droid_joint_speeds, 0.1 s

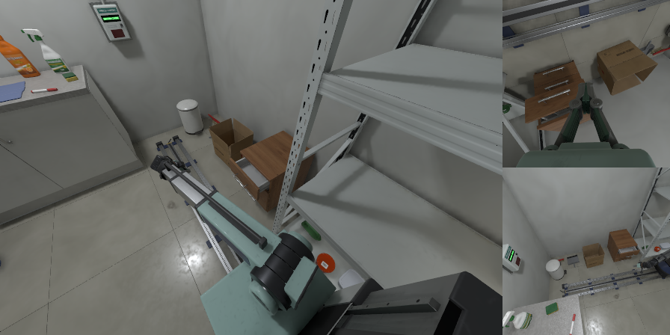R joints -12 81 184 76 -34 -74 118, 808 41 555, 27 -49 -83, 94 -5 34, 0. Torso joints 362. Base. Camera 19 123 1350, 54 -39 -74, -59 -81 0

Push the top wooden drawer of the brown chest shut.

[0.18, -0.19, -0.057, -0.051, -0.21, 0.23, -0.45, 1.00, 0.000, 0.000, 0.000, 0.00]
